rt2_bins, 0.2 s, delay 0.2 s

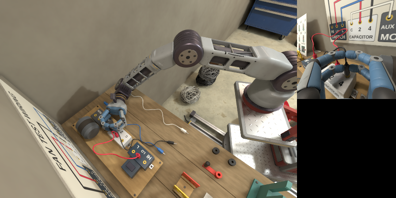R 962 348 91, -10 99 4, 99 10 -3, 0, tips 18 -9 131, 18 5 131, -18 13 129, -18 -13 129. Base. Camera 711 554 655, 18 -57 -80, -97 -24 -5

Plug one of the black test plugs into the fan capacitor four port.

0 128 128 124 128 128 128 254 128 130 126 128 124 124 128 124 125 128 132 125 128 128 128
